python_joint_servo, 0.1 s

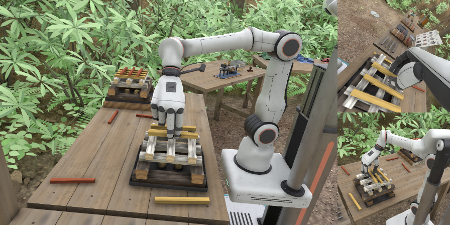R joints -9 -7 107 6 92 -116, 439 179 180, 0 -7 -100, -2 100 -7, 13, tips 22 50 176, 33 84 177, 9 83 178, -15 60 80, -31 59 72. Torso joints 339. Base. Camera 443 921 600, 2 -91 -42, -100 -5 6
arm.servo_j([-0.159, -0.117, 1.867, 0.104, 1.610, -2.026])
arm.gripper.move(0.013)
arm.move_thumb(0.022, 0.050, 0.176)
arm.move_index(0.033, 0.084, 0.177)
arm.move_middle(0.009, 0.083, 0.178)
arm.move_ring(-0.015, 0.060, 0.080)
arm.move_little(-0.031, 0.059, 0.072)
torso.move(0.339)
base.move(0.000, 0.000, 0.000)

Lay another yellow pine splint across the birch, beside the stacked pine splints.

arm.servo_j([-0.160, -0.108, 1.889, 0.113, 1.582, -2.027])
arm.gripper.move(0.000)
arm.move_thumb(0.022, 0.060, 0.173)
arm.move_index(0.033, 0.078, 0.176)
arm.move_middle(0.008, 0.078, 0.175)
arm.move_ring(-0.015, 0.061, 0.079)
arm.move_little(-0.030, 0.059, 0.072)
